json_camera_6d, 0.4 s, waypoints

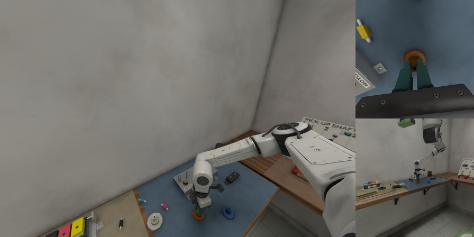R 101 428 557, 1 93 37, 29 36 -89, 14. Base. Camera 1526, 0 -93 -37
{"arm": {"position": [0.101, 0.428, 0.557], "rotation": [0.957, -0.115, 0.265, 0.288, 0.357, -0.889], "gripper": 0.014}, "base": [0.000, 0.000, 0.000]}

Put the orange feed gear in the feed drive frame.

{"arm": {"position": [0.097, 0.359, 0.545], "rotation": [0.956, -0.107, 0.272, 0.292, 0.356, -0.888], "gripper": 0.000}, "base": [0.000, 0.000, 0.000]}
